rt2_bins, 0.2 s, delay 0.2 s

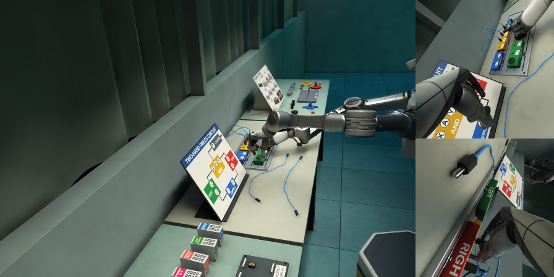R 785 312 62, 95 8 -31, -7 100 3, 0, tips 17 35 122, 20 55 124, 7 49 68, -11 47 61. L 600 622 152, 7 25 -97, -97 24 0, 12, tips 16 -31 122, 18 -71 124, 7 -47 80, -11 -43 71. Base. Camera -299 1810 899, 66 -64 -40, -72 -69 -8

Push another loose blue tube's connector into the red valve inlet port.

0 128 128 124 128 128 128 255 128 128 128 128 128 128 128 128 128 128 128 128 128 128 128 128 128 128 225 128 128 128 128 128 128 128 128 128 128 128 128 128 128 128
